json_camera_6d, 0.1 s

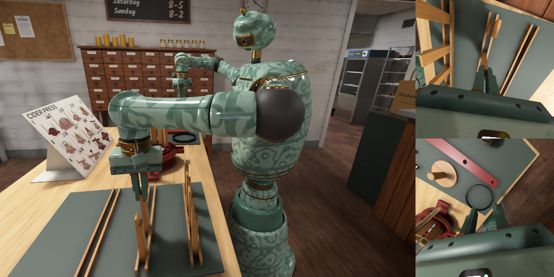R -146 -226 1181, -2 94 35, 60 -27 76, 34. L -165 139 505, -2 93 36, -98 5 -17, 6. Base. Camera 442, 2 -93 -36
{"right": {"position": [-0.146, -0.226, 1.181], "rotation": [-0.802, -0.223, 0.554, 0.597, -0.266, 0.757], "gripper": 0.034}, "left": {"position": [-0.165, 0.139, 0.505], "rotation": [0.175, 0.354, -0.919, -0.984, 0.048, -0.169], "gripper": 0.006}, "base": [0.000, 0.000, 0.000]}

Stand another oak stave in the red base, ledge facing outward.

{"right": {"position": [-0.146, -0.227, 1.181], "rotation": [-0.802, -0.223, 0.554, 0.597, -0.265, 0.757], "gripper": 0.034}, "left": {"position": [-0.164, 0.099, 0.498], "rotation": [0.174, 0.354, -0.919, -0.984, 0.044, -0.170], "gripper": 0.000}, "base": [0.000, 0.000, 0.000]}
